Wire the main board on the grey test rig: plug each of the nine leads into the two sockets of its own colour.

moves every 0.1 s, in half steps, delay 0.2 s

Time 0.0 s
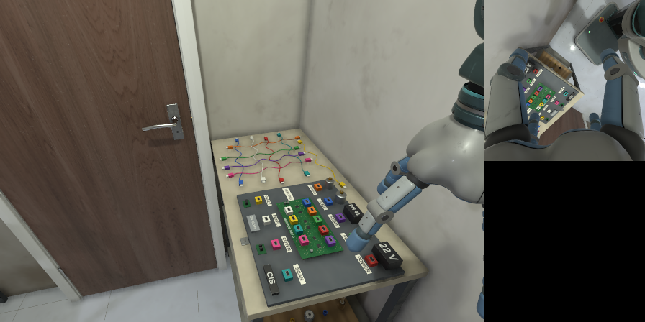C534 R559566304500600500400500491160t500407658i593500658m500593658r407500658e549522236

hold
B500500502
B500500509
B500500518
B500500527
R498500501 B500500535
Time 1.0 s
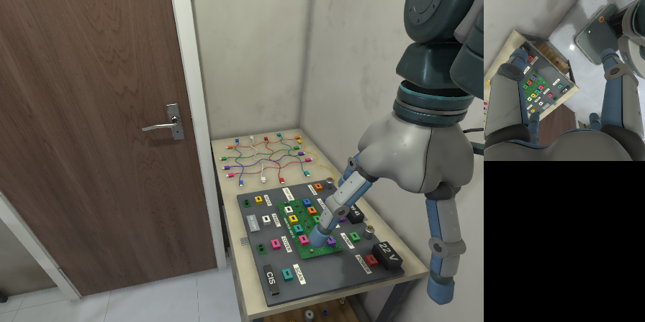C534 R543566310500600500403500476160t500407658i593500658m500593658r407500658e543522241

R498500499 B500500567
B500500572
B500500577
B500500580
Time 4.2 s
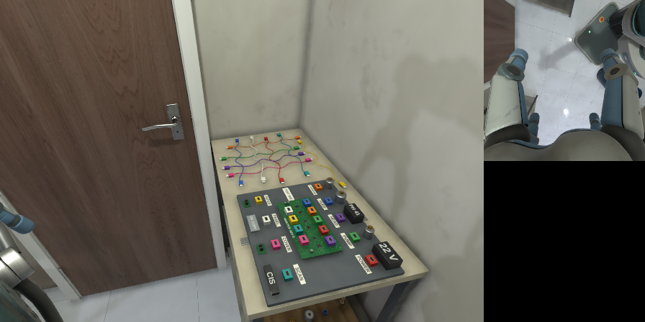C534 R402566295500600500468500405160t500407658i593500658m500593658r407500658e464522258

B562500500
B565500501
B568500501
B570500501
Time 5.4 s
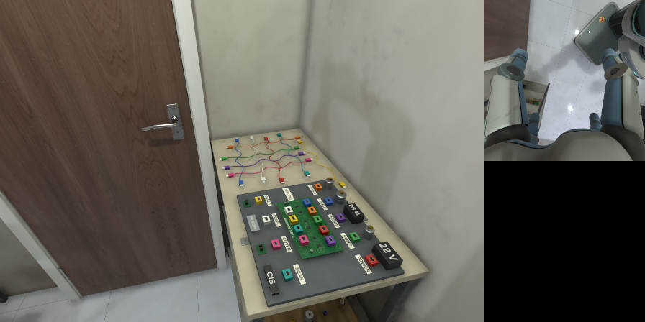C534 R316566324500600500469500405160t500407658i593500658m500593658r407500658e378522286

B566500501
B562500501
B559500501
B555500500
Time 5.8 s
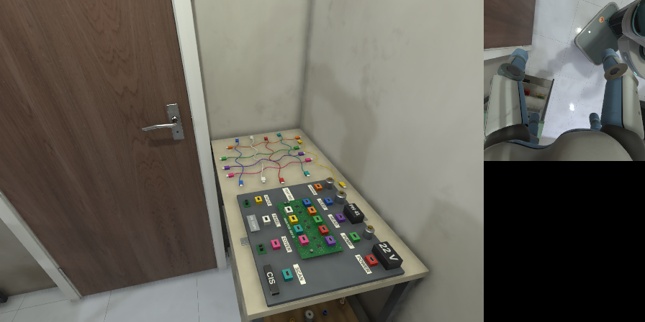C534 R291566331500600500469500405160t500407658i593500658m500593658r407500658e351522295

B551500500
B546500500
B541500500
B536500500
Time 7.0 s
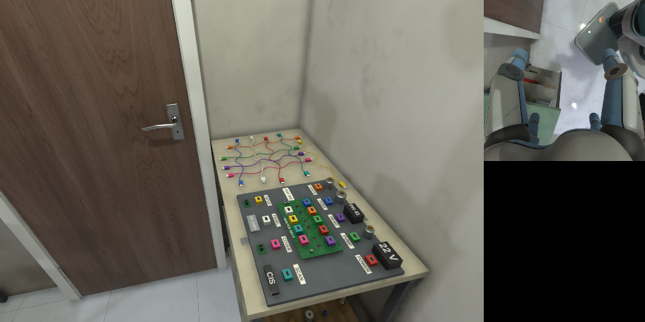C534 R253566344500600500469500405160t500407658i593500658m500593658r407500658e312522308

B505500484
B507500480
B509500475
B511500470
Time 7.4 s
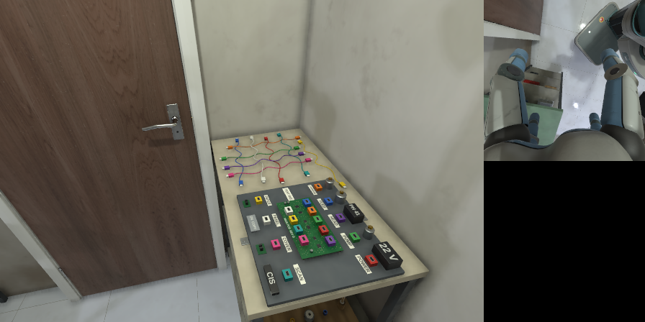C534 R255566349500600500464500407160t500407658i593500658m500593658r407500658e312522309

R499500502 B512500466
B514500462
B516499457
B517499452
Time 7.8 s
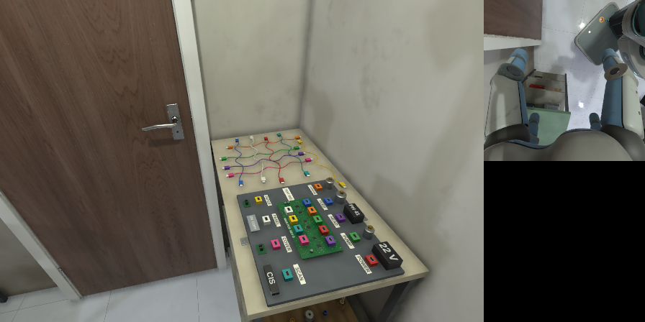C534 R260566358500600500454500411160t500407658i593500658m500593658r407500658e313522313

B518499449
R502500501 B520499446
B522499442
B523499438
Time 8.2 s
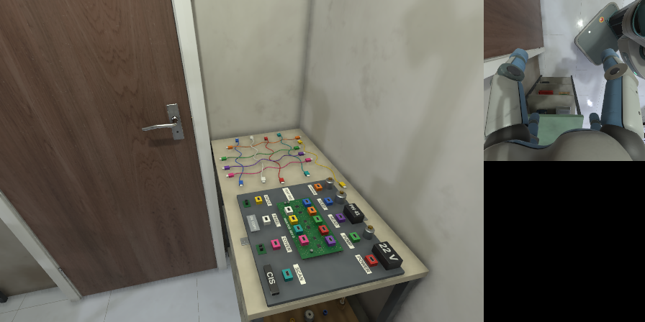C534 R269566372500600500441500419160t500407658i593500658m500593658r407500658e314522318

B524499435
B525498431
R500500500 B526498428
B527498426
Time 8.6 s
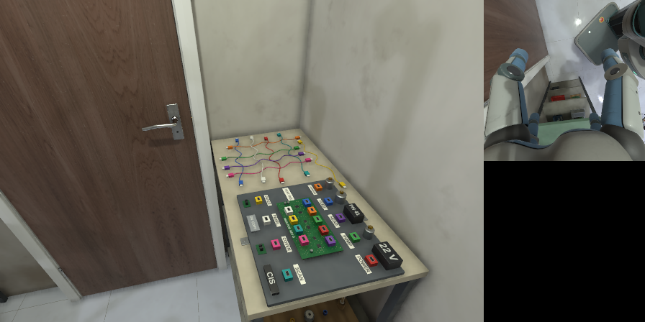C534 R282566385500600500428500431160t500407658i593500658m500593658r407500658e316522325

B528498425
B529498421
B529497419
B530497418
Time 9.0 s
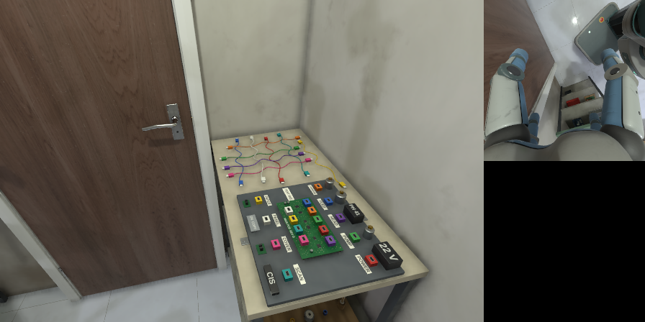C534 R304566400500600500412500453160t500407658i593500658m500593658r407500658e321522332

B530497418
R500500500 B531497418
B531497416
B531497416
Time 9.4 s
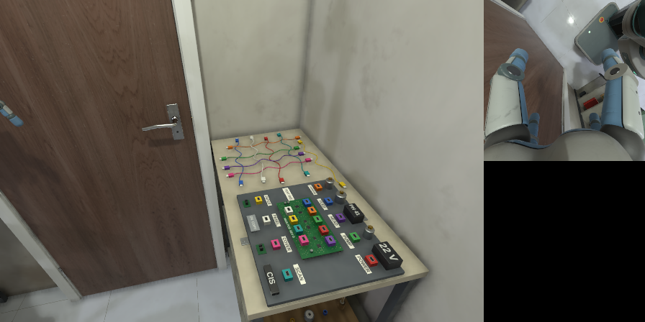C534 R329566408500600500403500477160t500407658i593500658m500593658r407500658e328522338

B531497416
B531497416
B531497416
B531497417
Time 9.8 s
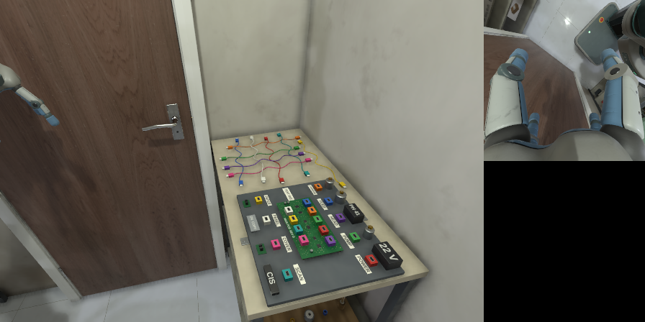C534 R355566409500600500400500503160t500407658i593500658m500593658r407500658e336522342

B530497418
B530497419
B529497421
B529497423
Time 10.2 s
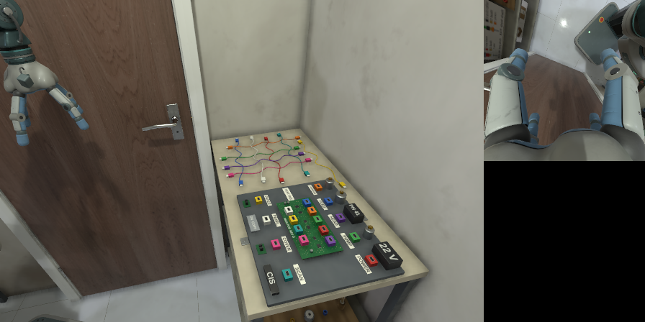C534 R380566404500600500404500528160t500407658i593500658m500593658r407500658e345522344

B528497425
B527497427
B526497430
B525497433
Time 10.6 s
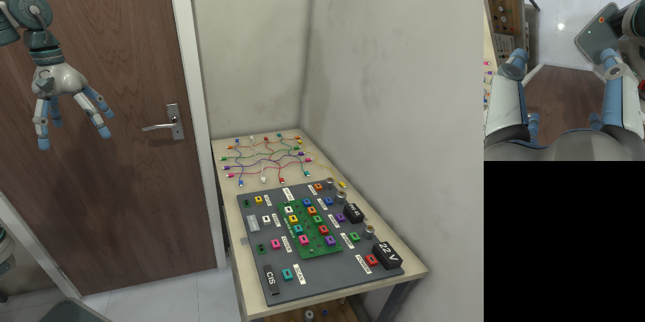C534 R402566394500600500413500550160t500407658i593500658m500593658r407500658e353522344

B524497437
B522498441
B521498445
B520498447
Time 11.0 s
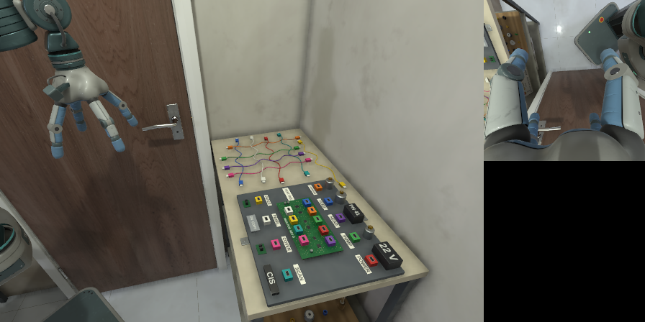C534 R418566382500600500425500566160t500407658i593500658m500593658r407500658e360522342

B519498450
B517498456
B515498460
R499500502 B514498464
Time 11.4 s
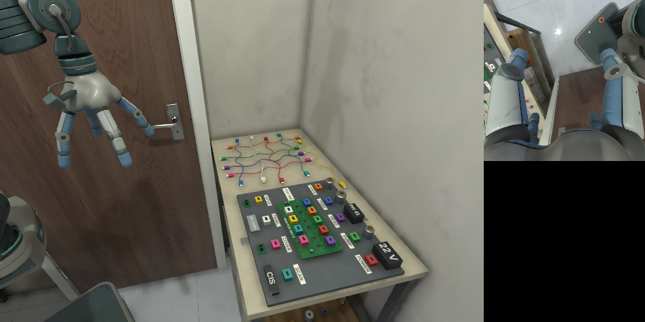C534 R428566370500600500437500577160t500407658i593500658m500593658r407500658e366522340

B512498467
B510498472
B509498477
B508499481
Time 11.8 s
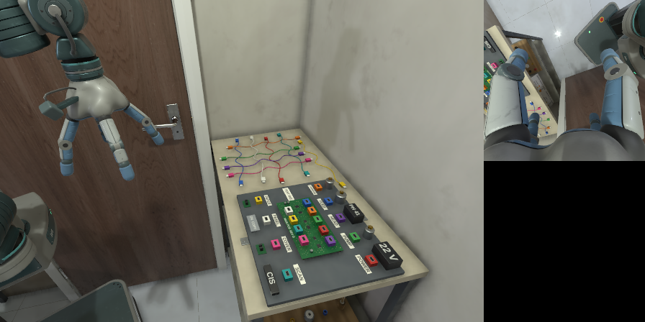C534 R433566362500600500444500583160t500407658i593500658m500593658r407500658e369522338

B506499485
R499500502 B503499489
B501499493
hold
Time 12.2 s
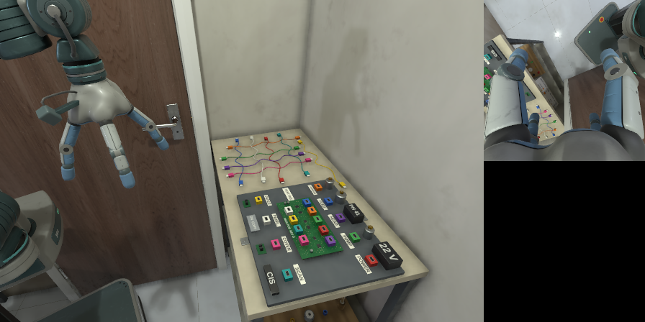C534 R436566359500600500448500585160t500407658i593500658m500593658r407500658e371522337

hold
hold
B503500498
B514500488
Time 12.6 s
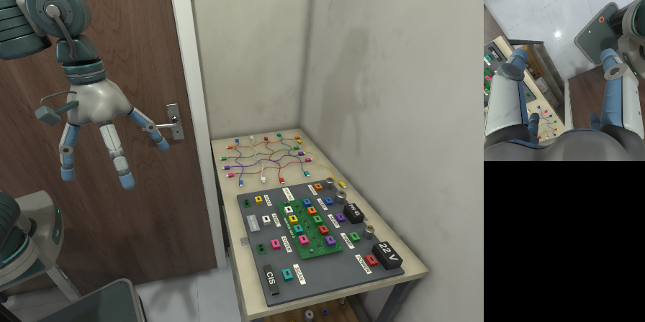C534 R436566358500600500448500586160t500407658i593500658m500593658r407500658e371522337

B529499474
B540499468
R504502501 B541500473
B532500480
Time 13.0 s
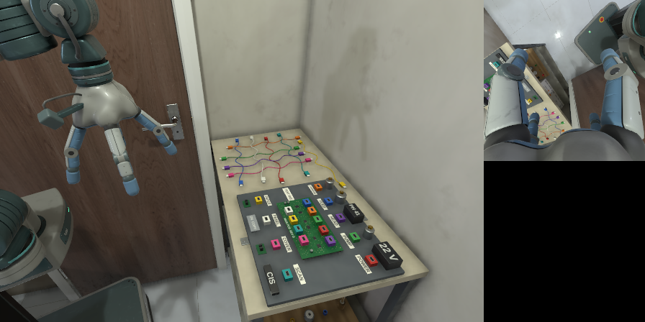C534 R448566353500600500457500590160t500407658i593500658m500593658r407500658e379522338

B516501490
B508501498
B514501495
B527500486
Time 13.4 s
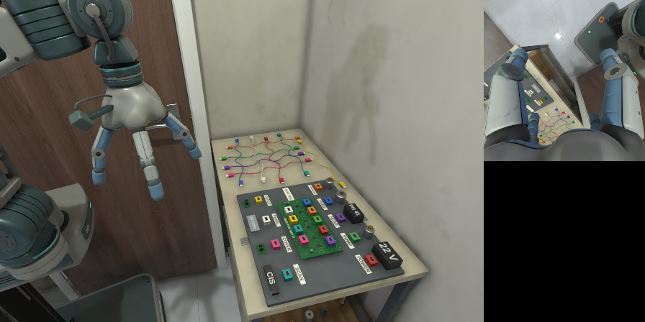C534 R454566353500600500459500591160t500407658i593500658m500593658r407500658e386522340

B539500482
B549500480
B556500476
B561499471
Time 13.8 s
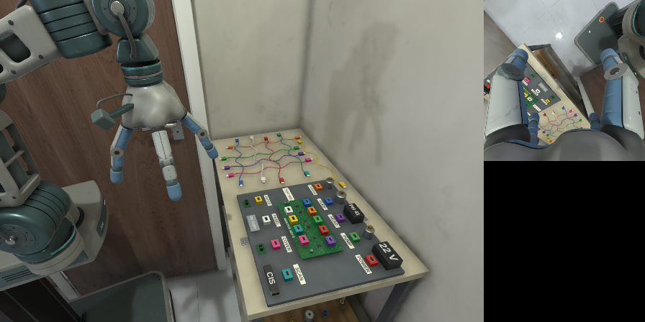C534 R471566352500600500465500594160t500407658i593500658m500593658r407500658e400522344

B563499469
B562499470
B558499473
B551500475
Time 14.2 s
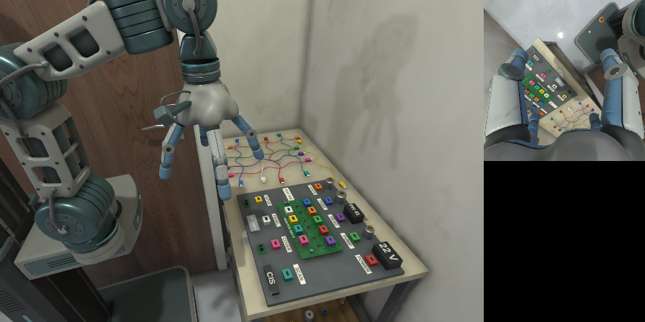C534 R495566351500600500474500597160t500407658i593500658m500593658r407500658e423522348

B543500479
B533500482
B521500487
hold
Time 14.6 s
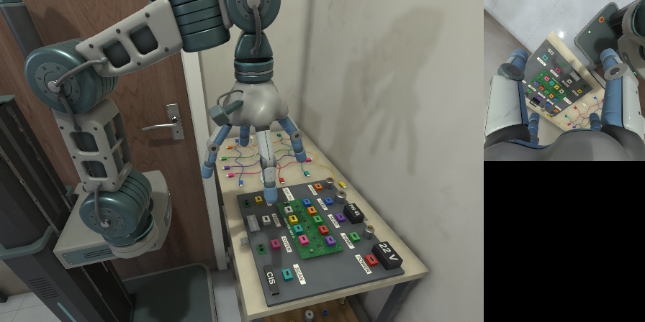C534 R509566348500600500479500598160t500407658i593500658m500593658r407500658e440522350

hold
hold
hold
hold
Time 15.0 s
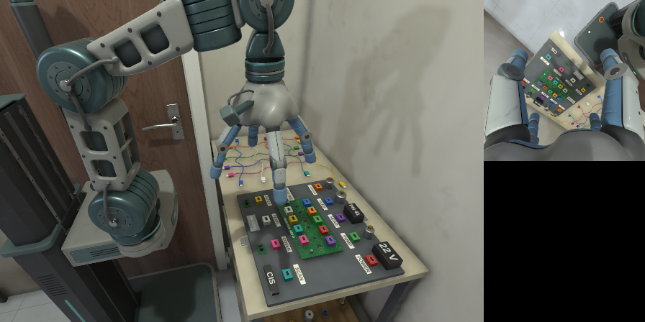C534 R510566348500600500480500598160t500407658i593500658m500593658r407500658e441522350

hold
R497516524499528504500t500506500i494500500m500494500r506500500
R494532550496556507500t500512500i488500500m500488500r512500500
R493544569493576509500t500512500
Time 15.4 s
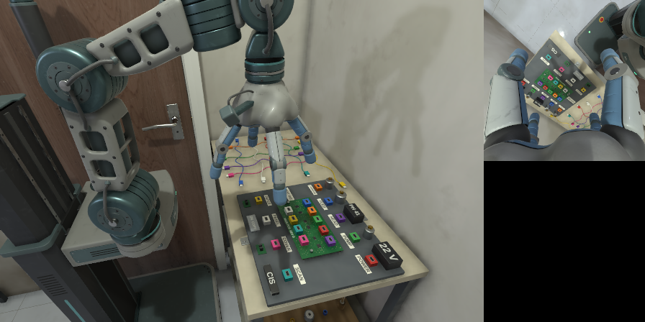C534 R510569351498600499493500600160t500410658i590500658m500590658r410500658e441522350

R490550574492588508500t500511499i489500499m500489499r511500499
R487554577492594508500t500511500i489500500m500489500r511500500
R486554579490594508500t500511500i489500500m500489500r511500500
R484554581488594507500t500512500i488500500m500488500r512500500
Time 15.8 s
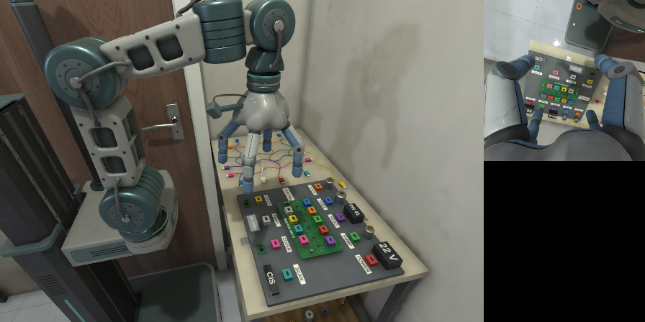C534 R507577364492600496546507588135t500424657i578500658m500578658r422500658e443522353

R481554576485592508500t500512500i489500500m500489500r511500500
R482552574484590506500t500512500i489500500m500489500r511500500
R482548572482586505500t500512500i489500500m500489500r511500500
R480544573480586505500t500512500i489500500m500489500r511500500
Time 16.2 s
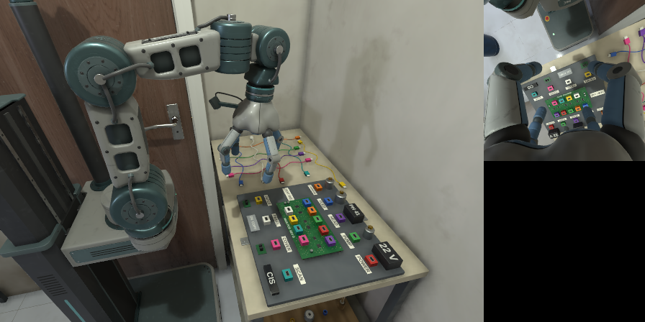C534 R503589383483598493593518532104t500440658i563500658m500563658r437500658e447522357

R476544580478588504500t500512500i488500500m500488500r512500500
R473544584474590503500t500512500i488500500m500488500r512500500
R470544585474590503500t500512500i488500500m500488500r512500500
R472544588472588503500t500512500i488500500m500488500r512500500
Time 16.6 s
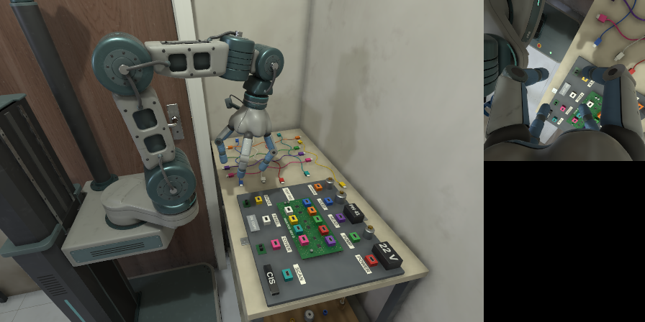C534 R497598399474596490592521466076t500455658i550500658m500550658r450500658e449523374

R471542590468588502500t500513500i487500500m500487500r513500500
R473544590467588499500t500512500i487500500m500487500r513500500e516498592
R472546592465588499500t500506500i487500500m500487500r513500500
R473550590465586499500t500502499i496500499m500496499r504500499
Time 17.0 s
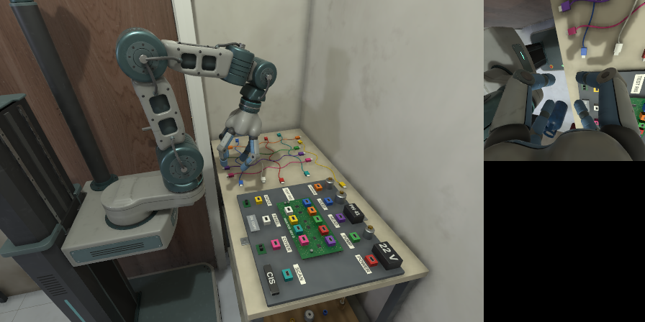C534 R491607415467594487558509419050t500468658i537500658m500537658r463500658e451523394

R474552593465582499500t500512495i483500493m500483493r517500493
R477552589466576497500t500504499i495500498m500495498r505500498
R480548581466570497500t500511496i481500493m500481493r519500493
R483542570470562496500t500515492i474500486m500474486r526500486
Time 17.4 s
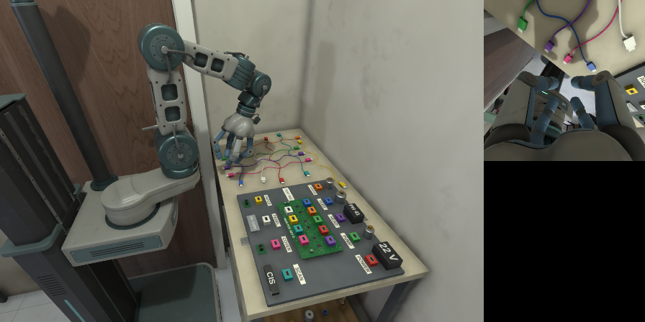C534 R484619436459590484496481402027t500477655i524500654m500524654r476500654e456523415

R486534558474550497500t500497501i503500502m500503502r497500502
R492522535484530498500t500489505i514500507m500514507r486500507
R498508514494512498500m500516508
Rr491500504
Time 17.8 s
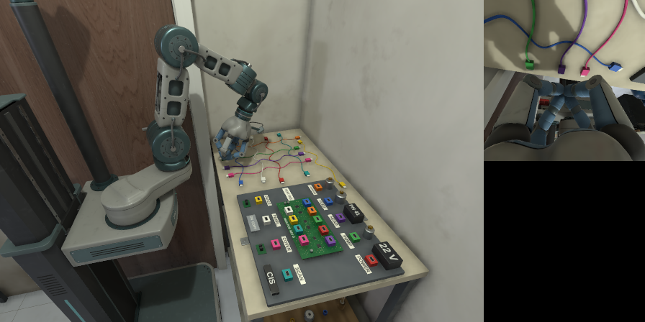C534 R482625446456588483467466412027t500476656i522500655m500522655r478500655e460526427

hold
hold
R498510499496500513500
R496520499491502526500
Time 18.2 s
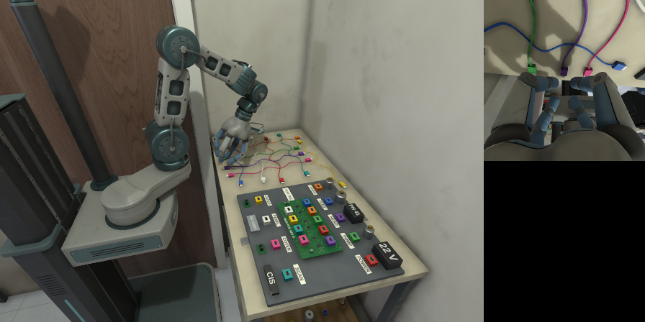C534 R482625446455588483467466412035t500472657i527500658m500527657r473500657e460526427

R498526499490502530500
R498526499491502525500
R499524498496502515500
R501524498498500506500t500505500i495500500m500495500r505500500
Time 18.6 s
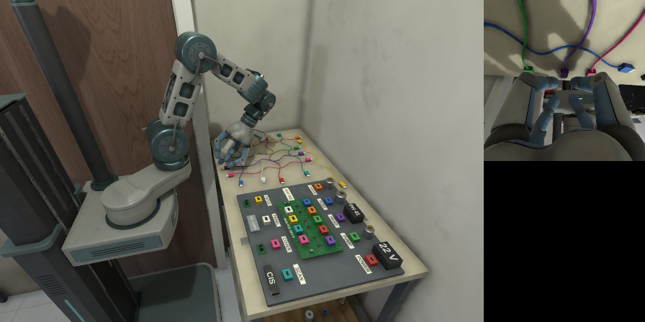C534 R481629446440577478473455415035t500472657i527500658m500527657r473500657e473532432

R500520500
R498512499t500505500i495500500m500495500
R500508500t500502499i497500499m500498499r502500499
R500506500t500502499i496500498m500496498r504500498
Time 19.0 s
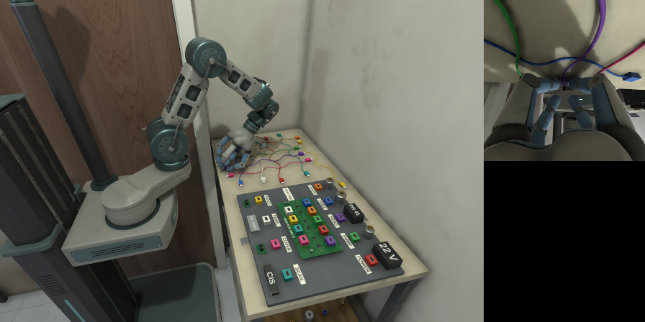C534 R481633446438575477475453415026t500478657i523500657m500523657r477500657e477534434

hold
R500506500
hold
hold
hold
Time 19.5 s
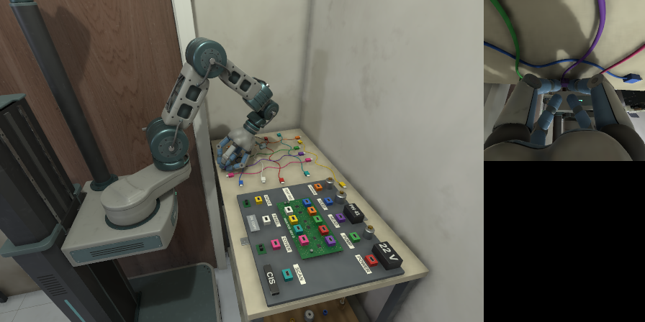C534 R481633446438575477474454415021t500479656i521500656m500519656r481500656e477535434

R500502500
hold
R500500500
R500498500
R500496500
R498492499
R498490499i498500499
R500488500
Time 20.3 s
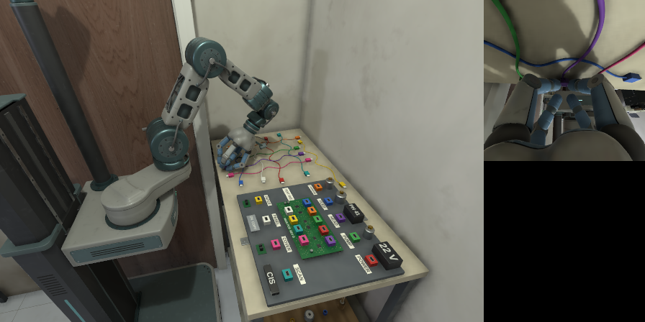C534 R481632446438575477474454415022t500478657i521500656m500519656r481500656e476534434

R500484500
R500480500
R500482500
R500488500
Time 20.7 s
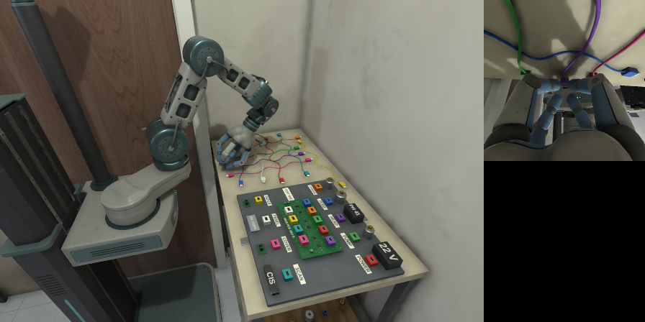C534 R480629446438576477474454415022t500478657i522500656m500519656r481500656e474533433

hold
hold
hold
R509488484496502499500
R516474463490504497500e489490487
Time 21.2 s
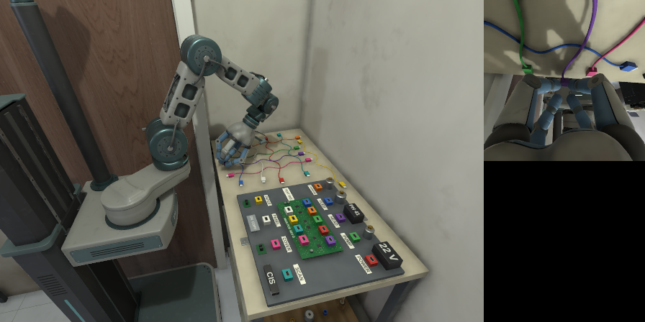C534 R480628446438575477474454415022t500478657i522500656m500519656r481500656e474533433

R524466444486508498500e492486477
R526466435484508498500
R533478424480508497500
R536492415478508496500
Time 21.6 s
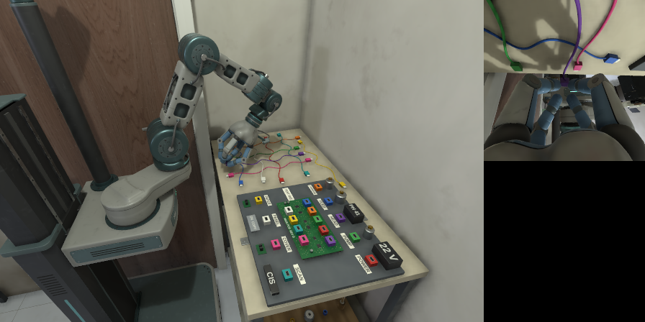C534 R485621436439575474469447421022t500478657i522500656m500519656r481500655e473530428

R536502416477508494500
R534508420479508494500
R529518431481508495500
R524526442485506496500
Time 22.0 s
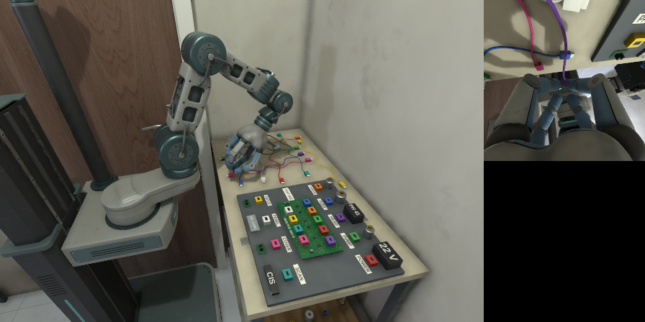C534 R492621420440573467463438431022t500478657i522500656m500519656r481500655e480530417

R518526457488504497500
R513522466490502497500
R507522481
R504524495
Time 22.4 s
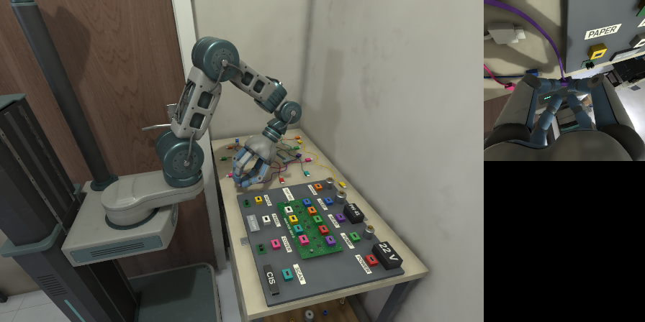C534 R497625409440571463458433439022t500478657i522500656m500519656r481500655e487533414

R499522502
R499516502
R500510500
hold
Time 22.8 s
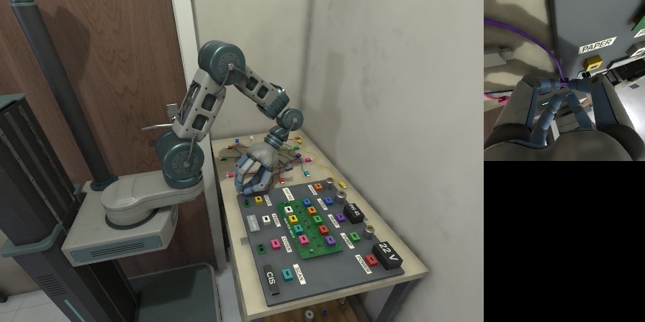C534 R498630408440570462458432440022t500478657i522500656m500519656r481500655e489535415

hold
hold
R501508498499502504500
R502516499497504510500t500501500i497500500m500499500r501500500
